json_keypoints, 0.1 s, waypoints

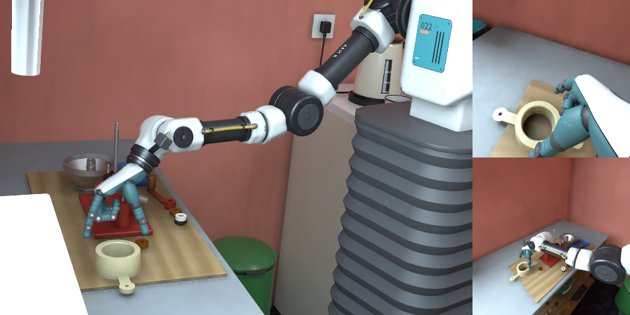R 685 -200 85, 12 41 -91, 96 -28 0, 71, tips 15 -12 123, 15 105 123, 6 44 74, -10 40 66, -21 39 60. Base. Camera 1273 969 714, -56 -76 -33, -82 57 8
{"arm": {"points": [670.9, -248.6, 193.6, 641.1, -187.0, 84.9, 728.8, -212.8, 84.7], "thumb": [15.1, -11.9, 123.1], "index": [14.9, 105.2, 123.5], "middle": [6.2, 43.8, 74.3], "ring": [-9.8, 40.1, 66.2], "little": [-21.5, 38.7, 59.9]}, "base": [0.0, 0.0, 0.000]}

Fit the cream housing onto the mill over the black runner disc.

{"arm": {"points": [671.5, -240.0, 187.1, 642.0, -178.5, 78.2, 730.0, -204.5, 78.3], "thumb": [15.1, -11.9, 122.3], "index": [14.9, 105.4, 123.4], "middle": [6.3, 43.8, 74.4], "ring": [-9.9, 40.2, 65.7], "little": [-21.3, 38.7, 60.0]}, "base": [0.0, 0.3, 0.000]}
